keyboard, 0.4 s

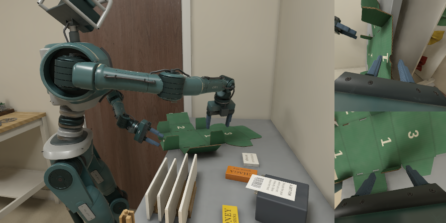R 218 334 966, -6 95 31, 98 0 18, 84. L -58 429 1042, 87 44 -22, -43 90 11, 44. Base. Camera 434, -1 26 97, 100 4 0

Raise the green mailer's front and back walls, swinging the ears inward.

L> d30 f4 s8 k5 l19
